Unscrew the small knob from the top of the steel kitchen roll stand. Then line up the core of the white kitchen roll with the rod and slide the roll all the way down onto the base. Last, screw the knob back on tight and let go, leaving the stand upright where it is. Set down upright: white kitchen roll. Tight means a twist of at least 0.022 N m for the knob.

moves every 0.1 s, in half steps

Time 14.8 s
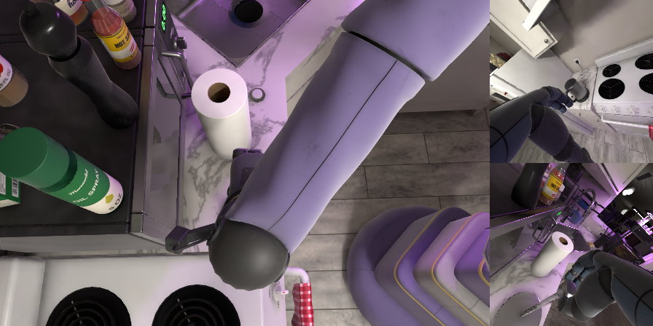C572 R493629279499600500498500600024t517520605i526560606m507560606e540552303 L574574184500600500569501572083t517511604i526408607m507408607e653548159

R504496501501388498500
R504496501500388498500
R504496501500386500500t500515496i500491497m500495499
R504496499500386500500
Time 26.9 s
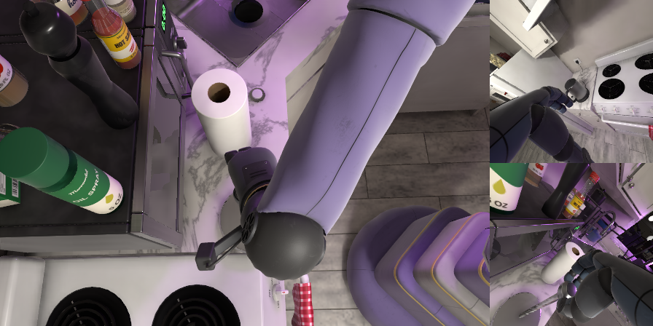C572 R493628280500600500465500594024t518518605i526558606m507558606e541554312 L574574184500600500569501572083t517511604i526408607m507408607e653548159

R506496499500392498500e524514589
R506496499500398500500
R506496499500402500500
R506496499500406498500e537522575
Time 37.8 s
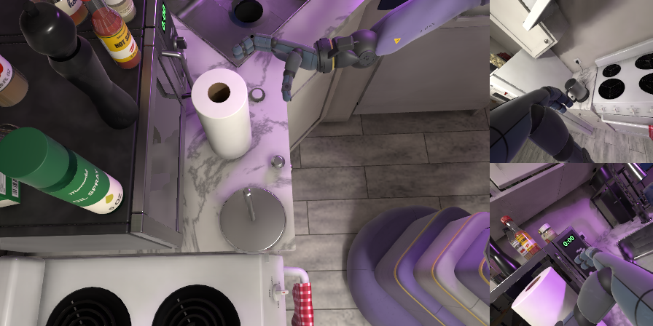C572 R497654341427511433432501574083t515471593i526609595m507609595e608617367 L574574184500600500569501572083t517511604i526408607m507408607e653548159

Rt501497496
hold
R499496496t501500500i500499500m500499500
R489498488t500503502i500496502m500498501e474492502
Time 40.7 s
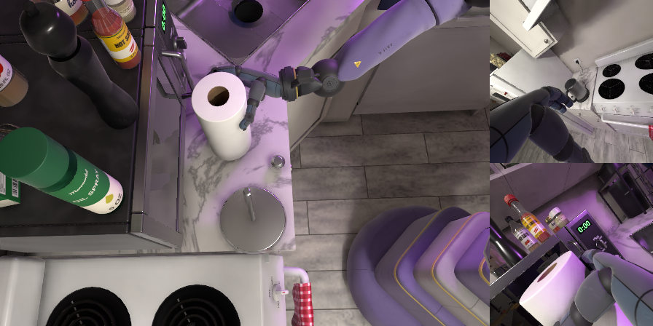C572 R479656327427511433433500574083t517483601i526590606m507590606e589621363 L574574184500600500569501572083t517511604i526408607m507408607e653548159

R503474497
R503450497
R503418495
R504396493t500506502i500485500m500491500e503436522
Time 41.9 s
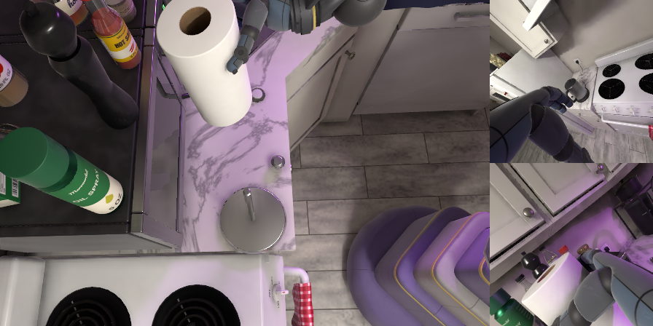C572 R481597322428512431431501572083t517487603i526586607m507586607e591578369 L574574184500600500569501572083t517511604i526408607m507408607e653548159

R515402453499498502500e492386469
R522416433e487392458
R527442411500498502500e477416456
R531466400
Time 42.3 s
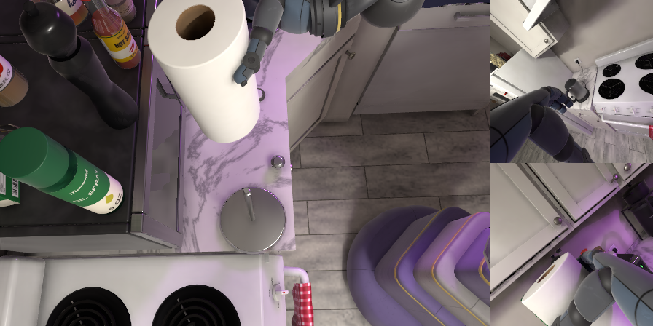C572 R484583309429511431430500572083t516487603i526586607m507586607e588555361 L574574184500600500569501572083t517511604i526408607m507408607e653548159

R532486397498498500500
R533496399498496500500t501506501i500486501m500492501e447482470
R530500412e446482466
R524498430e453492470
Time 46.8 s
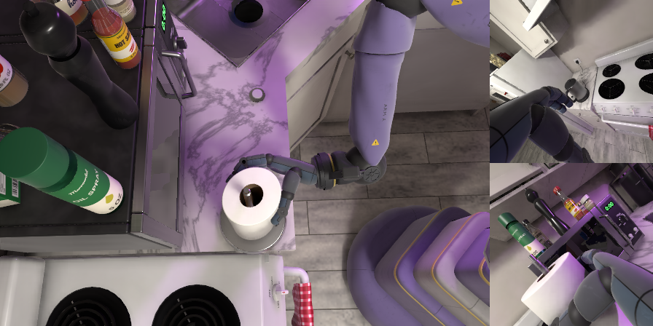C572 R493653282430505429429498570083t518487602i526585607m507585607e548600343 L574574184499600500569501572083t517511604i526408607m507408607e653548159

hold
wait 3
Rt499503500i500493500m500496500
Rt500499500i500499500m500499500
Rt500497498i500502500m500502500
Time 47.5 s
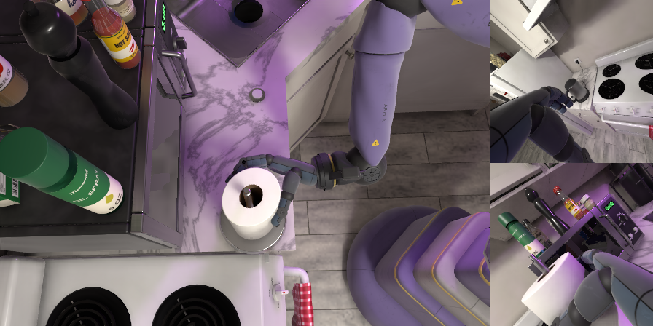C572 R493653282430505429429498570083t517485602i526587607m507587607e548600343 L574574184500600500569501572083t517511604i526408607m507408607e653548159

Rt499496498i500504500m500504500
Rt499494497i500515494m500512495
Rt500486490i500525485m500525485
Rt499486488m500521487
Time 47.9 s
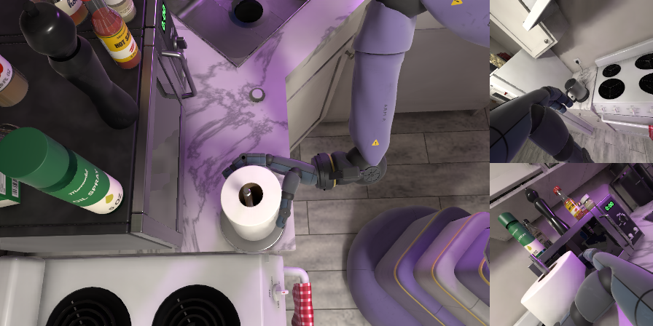C572 R493653282430505429429498570083t517479599i526600602m507600602e548600343 L574574184500600500569501572083t517511604i526408607m507408607e653548159

Rt499488486i500514489m500513490
Ri500504496
hold
hold
Rt502497496
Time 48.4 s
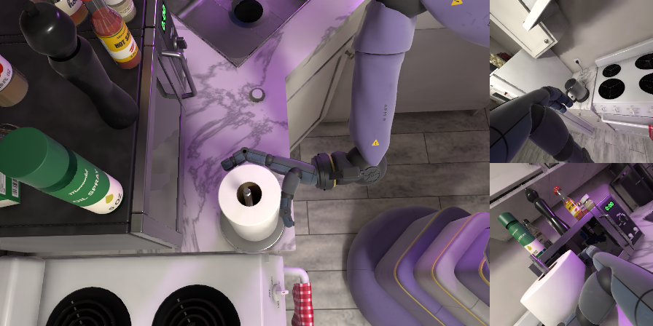C572 R493653282430505429429498570083t514469589i526613592m507613592e548600343 L574574184499600500569501572083t517511604i526408607m507408607e653548159

R505496503
R507496504t503497496
R510496506t504497496
R515496511t504497496
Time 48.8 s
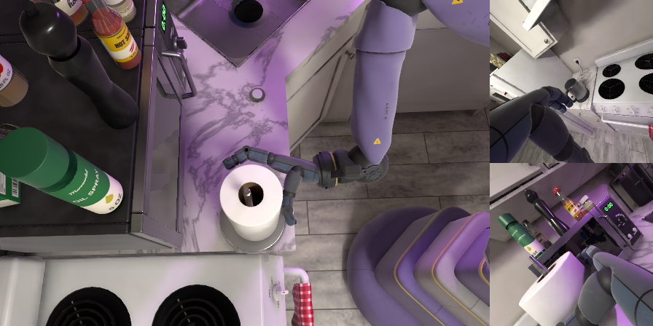C572 R494653283430505429429498570083t516469589i526613592m507613592e549600343 L574574184500600500569501572083t517511604i526408607m507408607e653548159

R527494524
R541494539t501499500
R548492546
R546492544t499500501
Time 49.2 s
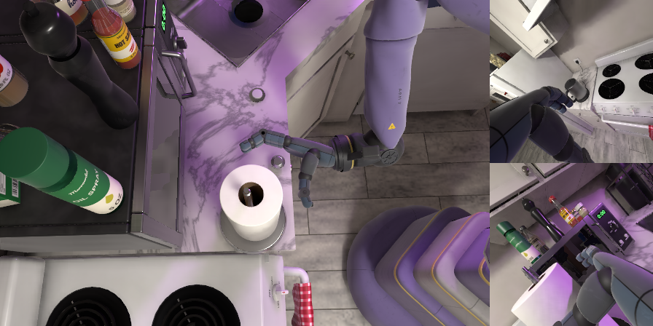C572 R502652291430506429429498571083t518469590i526613592m507613592e550595345 L574574184500600500569501572083t517511604i526408607m507408607e653548159

R535494533t499500500
R524496521
R515496511
R509496504
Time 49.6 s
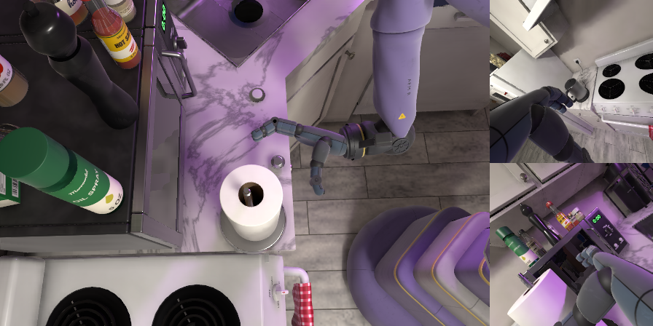C572 R506652295430506429429498570083t517469590i526613592m507613592e550592346 L574574184500600500569501572083t517511604i526408607m507408607e653548159

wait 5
R502498500
hold
R504498499
hold
hold
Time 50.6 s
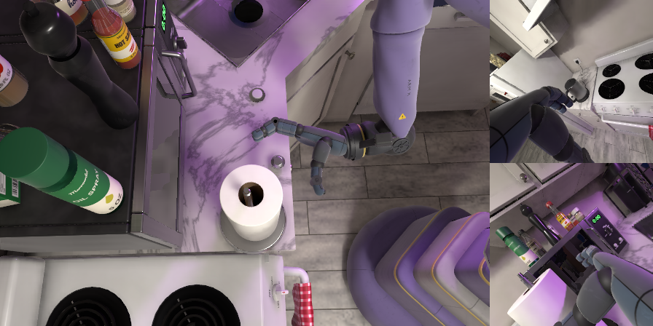C572 R507652295429505429429498571083t517469590i526613592m507613592e550592346 L574574184500600500569501572083t517511604i526408607m507408607e653548159

R508496506504496501500t500503503i500494505m500494505
R514496513510492500500t500510508i500488509m500488509
R520498522518486500500t500511509i500488509m500488509
R523502527527482500500i500488508m500488508
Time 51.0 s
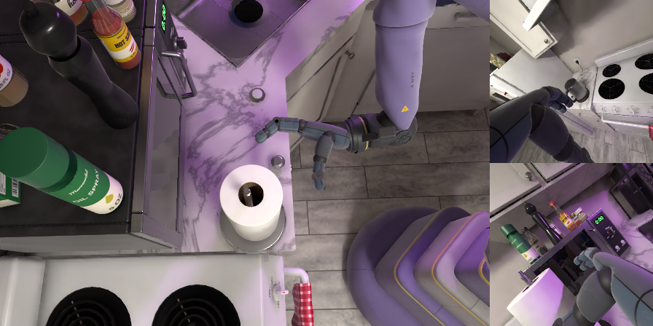C572 R508652297432509427426494567083t517474595i526605598m507605598e550589346 L574574184500600500569501572083t517511604i526408607m507408607e653548159

R521506528531478499500t500505504i500488507m500488507
R516508525531478499500t500504502i500488505m500488505
R509508518531478499500t500505503i500488503m500488503
R505506513531478499500t500506504i500489501m500489501
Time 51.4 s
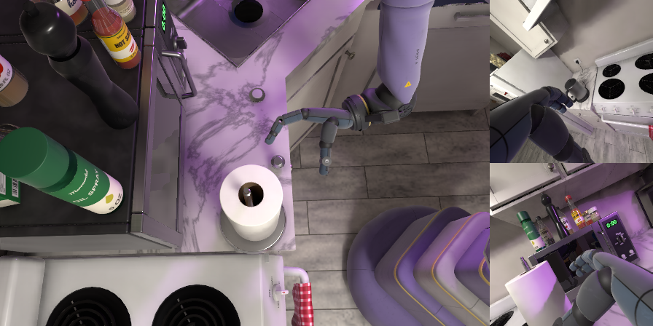C572 R512655302446529421416480550083t517482601i526589607m507589607e551581346 L574574184499600500569501572083t517511604i526408607m507408607e653548159

R502506510531478499500t500508504i500489500m500489500
R500508508531478499500t500511504i500496500m500496500
R498510509531478499500t500514503i500496500m500496500
R498512507531478499500t500513501
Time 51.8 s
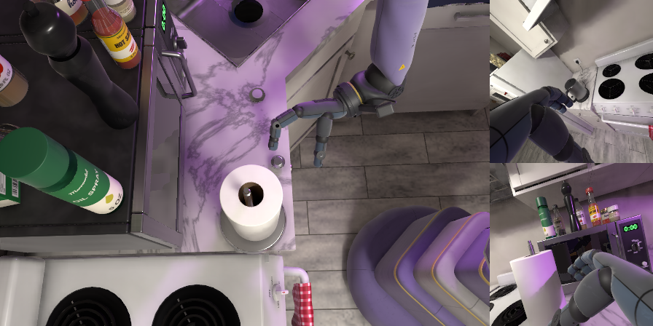C572 R512658304460548422409472530071t517494606i526580607m507580607e551576345 L574574184500600500569501572083t517511604i526408607m507408607e653548159

R496514507531478499500t500501501i500497500
R495514505531478499500t500503501i500493500m500496500
R495514505531478499500t500499500i500500499m500500499
R498514507531478499500t500507500i500497500m500499500
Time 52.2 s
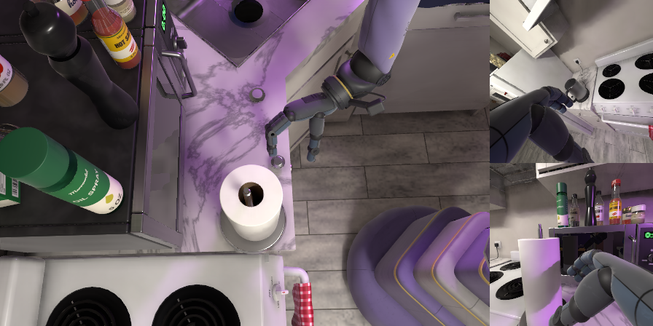C572 R510662306473565429405469508061t517499607i526576607m507576607e551572344 L574574184500600500569501572083t517511604i526408607m507408607e653548159

R496514507531478499500t500512500i500494500m500498500
R495516505531478499500t499500499i500501500m500501500
R495518505531478499500i500501500m500502500
R495516505531478499500t500496499i500504500
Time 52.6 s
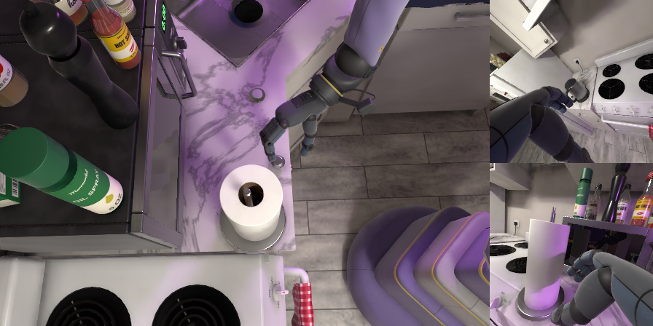C572 R509667307484580443406471485057t517504606i526576607m507576607e550569342 L574574184499600500569501572083t517511604i526408607m507408607e653548159

R495516505531478501500i500502500m500502500
R496518507531478501500
R495518505531478499500
R497516503531478499500
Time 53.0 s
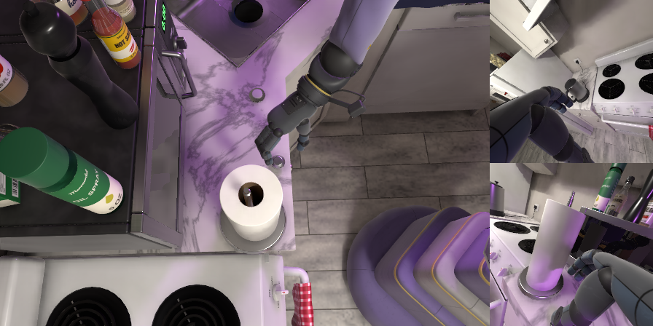C572 R508671309492590458409476466060t517503606i526578607m507578607e549568340 L574574184499600500569501572083t517511604i526408607m507408607e653548159

R497514503531478499500
R499514502531478499500
R499514502531478499500
R499516502531480499500
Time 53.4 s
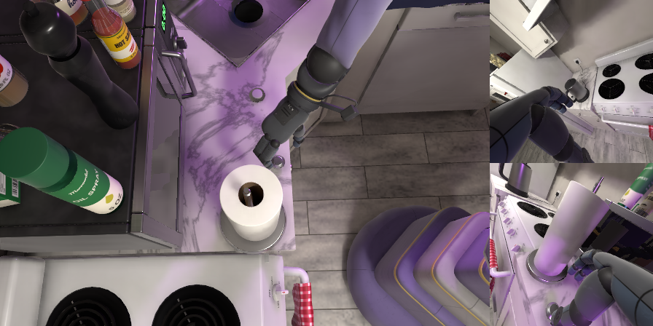C572 R507675310498598479416487447060t517503606i526578607m507578607e548567338 L574574184499600500569501572083t517511604i526408607m507408607e653548159

R499524502527482500500
R499532502520486499500
R500526502515490501500
R502514501508494500500
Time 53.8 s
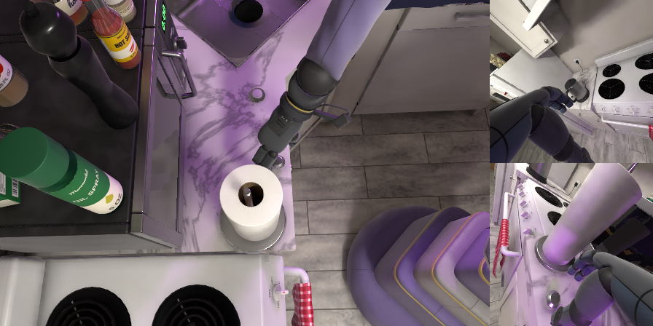C572 R506682311500600498424499435060t517503606i526578607m507578607e547571339 L574574184500600500569501572083t517511604i526408607m507408607e653548159

R504504499504496501500
hold
hold
hold
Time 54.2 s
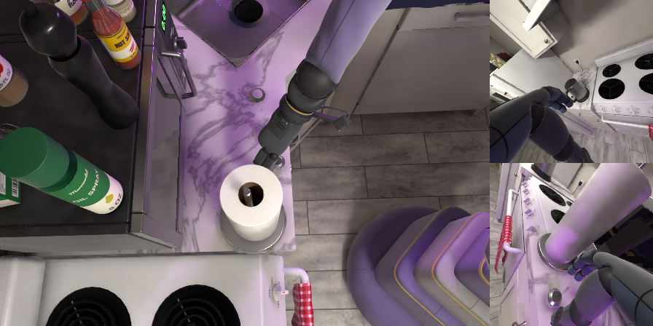C572 R506683311500600500425500434060t517503606i526578607m507578607e547571339 L574574184499600500569501572083t517511604i526408607m507408607e653548159

R502510501t500505500i500495500m500495500e492512494
R502526501e481522482
R504536501t500505500i500495500m500495500e475530475
R504538501t500504500i500495500m500495500e474532471
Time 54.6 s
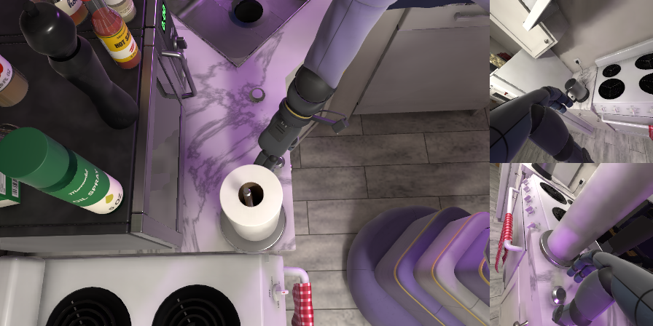C572 R506688311500600500425500434051t517507606i526574607m507574607e544575335 L574574184499600500569501572083t517511604i526408607m507408607e653548159

R504538501t500504500i500495500m500495500e477536473
R504528499t500502500i500498500m500499500e485528483
R504516499t500507500i500496500m500498500e492522492
Rt500501500i500499500
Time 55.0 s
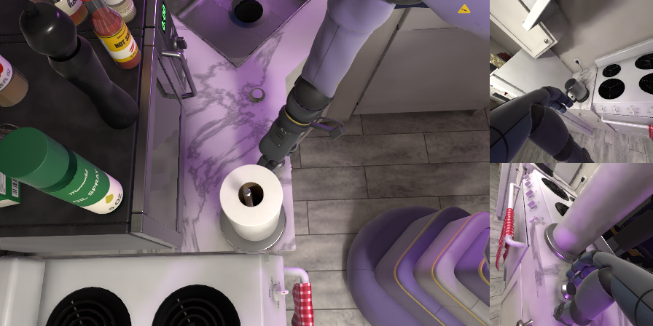C572 R506695310500600500425500434043t517511606i526570607m507570607e540581331 L574574184500600500569501572083t517511604i526408607m507408607e653548159

R504500501t500506499i500494499m500497499
Rt500499500i500500499m500500499
Ri500501500m500501500
Rt500508500i500491500m500491500
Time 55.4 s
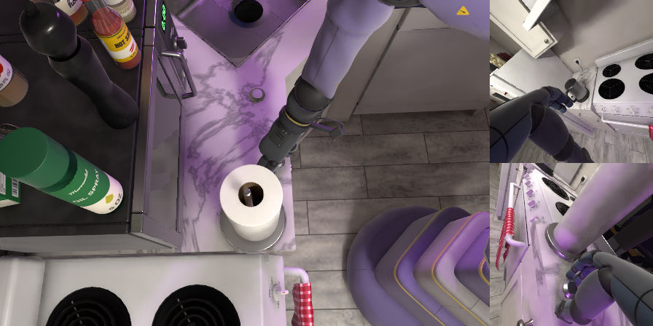C572 R506696311500600500425500434040t517513606i526568606m507568606e540581331 L574574184499600500569501572083t517511604i526408607m507408607e653548159

Rt500503500i500498500m500499500
Rt500502500i500498500m500498500
Rt500504500i500496500m500496500
Rt500504500i500496500m500496500
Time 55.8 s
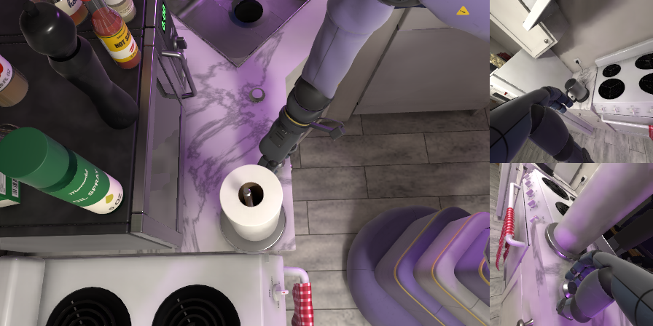C572 R506696311500600500425500434029t517518606i526562606m507562606e540581331 L574574184500600500569501572083t517511604i526408607m507408607e653548159

Ri500496500m500496500
Rt500502500i500499500m500499500
Rt500507499i500495499m500498500
Rt501513497i500492498m500496499
Rt501515496i500490497m500495499
R502496500t501516496i500489497m500494499
Rt501515496
hold
Rm500494498
hold
R504490499
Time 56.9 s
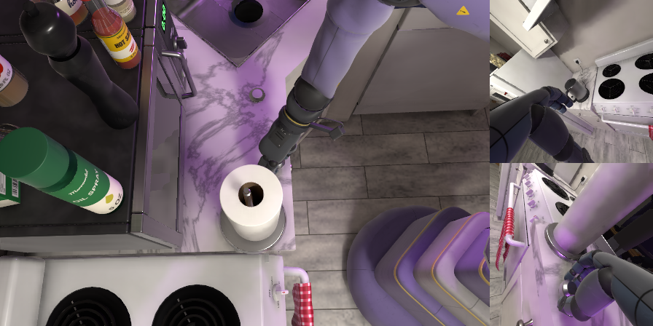C572 R506696310500600500425500434025t517521605i526561607m507561607e540581331 L574574184500600500569501572083t517511604i526408607m507408607e653548159

R504476499
R502456500
R502428500
R504406499
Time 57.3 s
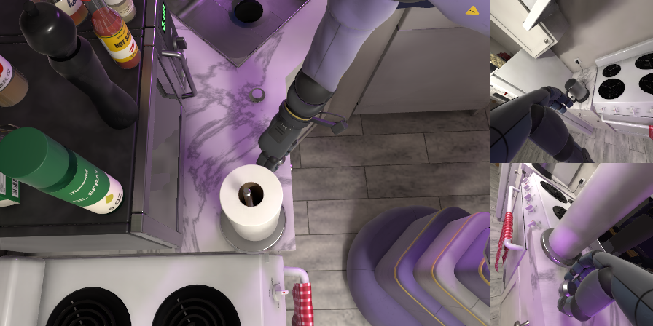C572 R506687311500600500425500434024t517521605i526561607m507561607e539572326 L574574184500600500569501572083t517511604i526408607m507408607e653548159

R501396498
R502392500
R502392500e524414449
R502392500500500498500
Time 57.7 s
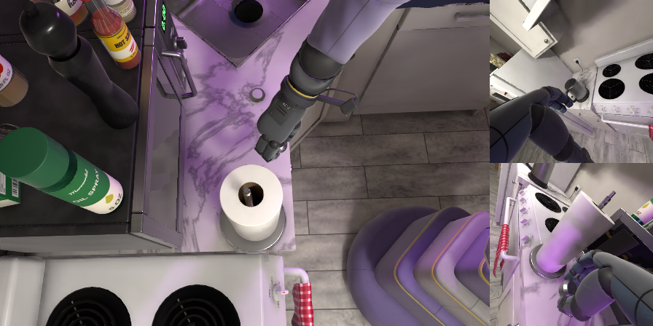C572 R506664311500600500425500434024t517521605i526561607m507561607e543553315 L574574184500600500569501572083t517511604i526408607m507408607e653548159

R503392497e545420472
R501390498e559420498
R502392500e565428506
R501400498e566440510
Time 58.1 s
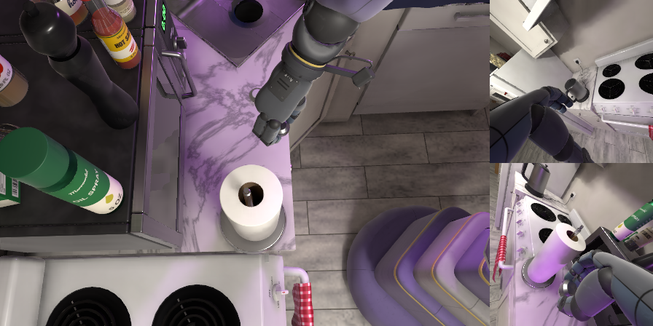C572 R506641310500600500425500434024t517521605i526561607m507561607e555535313 L574574184500600500569501572083t517511604i526408607m507408607e653548159

R500416490e565456529
R496430483e562472551
R489436474e555484554
R477442450e533494533
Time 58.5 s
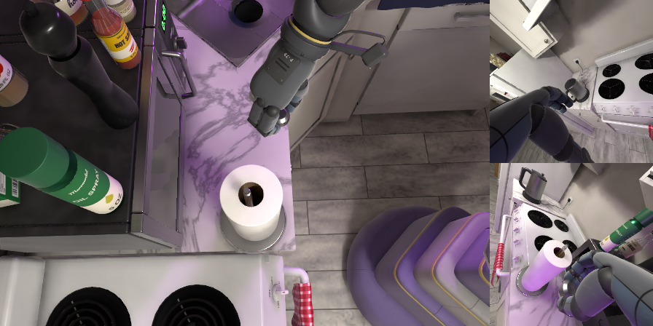C572 R504626307500600500425500434024t517521605i526561607m507561607e569528322 L574574184500600500569501572083t517511604i526408607m507408607e653548159

R467450426e507498502
R464470412e481500474
R466486412e467504459
R471496425e466506461
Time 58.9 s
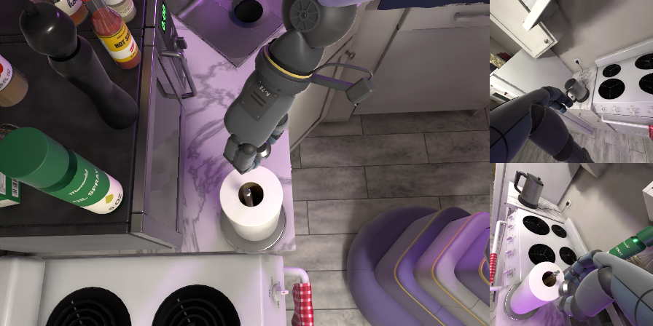C572 R497619292501600500425501434024t517521605i526561607m507561607e566528318 L574574184500600500569501572083t517511604i526408607m507408607e653548159

R480498443e472508470
R486496462e481506480
R494496477e487506489
Rt500514496e492504494
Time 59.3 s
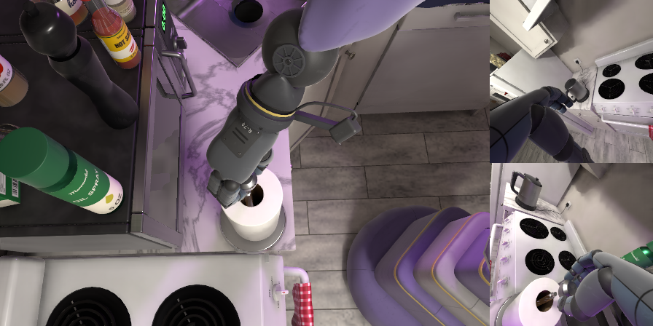C572 R492619280501600500425501434024t517521605i526561607m507561607e562529313 L574574184499600500569501572083t517511604i526408607m507408607e653548159

R503498497500502502500
hold
hold
R504504499
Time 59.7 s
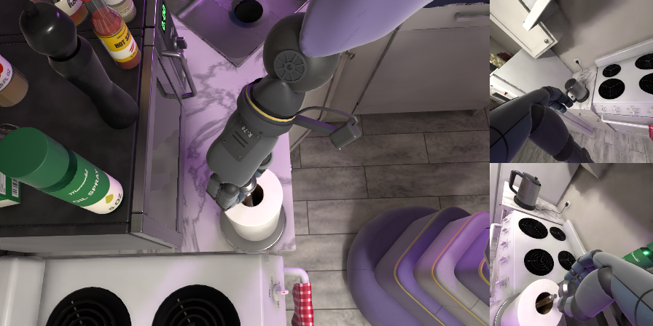C572 R492619280500600500425500434025t517520605i526560607m507561607e562529313 L574574184499600500569501572083t517511604i526408607m507408607e653548159

R504514499
R504522499
R504524499
R506520500
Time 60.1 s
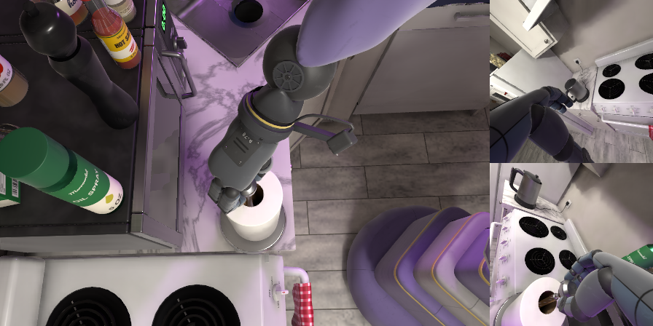C572 R492623279500600500425500434025t517520605i526560607m507561607e560532315 L574574184499600500569501572083t517511604i526408607m507408607e653548159

R504514501
R504508501
R504504499
R504504499
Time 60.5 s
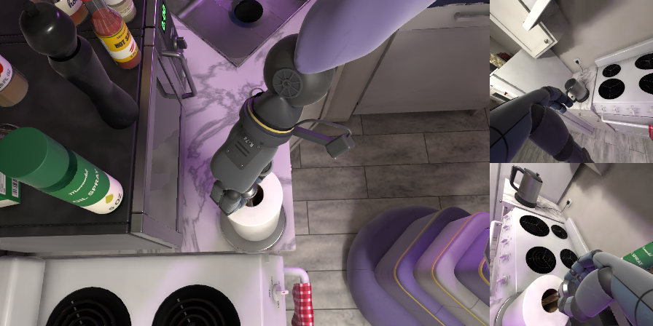C572 R492626279500600500425500434025t517520605i526560607m507561607e559533316 L574574184500600500569501572083t517511604i526408607m507408607e653548159

R504504501e494502491
hold
hold
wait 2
R504498499
